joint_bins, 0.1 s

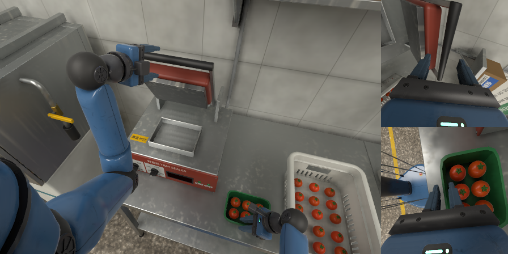R joints 3 -9 98 32 -89 86, 384 -111 47, 3 53 -85, 100 0 3, 23. L joints 19 33 138 29 -106 -91, 579 281 578, 90 -18 -40, 41 -1 91, 65. Torso joints 830. Camera 105 23 903, 62 19 -76, 29 -96 0

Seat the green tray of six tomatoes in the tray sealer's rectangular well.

128 128 128 128 128 128 1 128 128 128 128 128 128 177 128
